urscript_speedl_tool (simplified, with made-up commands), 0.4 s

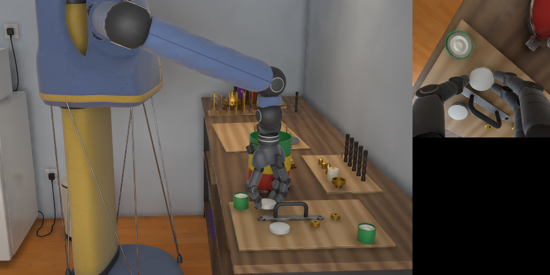R 185 629 1441, 1 100 0, 79 -1 61, 48, tips 0 -37 177, 15 34 178, -15 33 178. Base. Camera 677, 0 29 96, 100 0 0

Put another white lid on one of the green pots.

speedl(in_tool([0.048, -0.029, -0.071, -0.02, 0.00, -0.62]), a=5)
rq_move(200)
set_thumb([0.000, 0.000, 0.000])
set_index([0.000, 0.000, 0.000])
set_middle([0.000, 0.000, 0.000])
set_base([0.000, 0.000, 0.000])
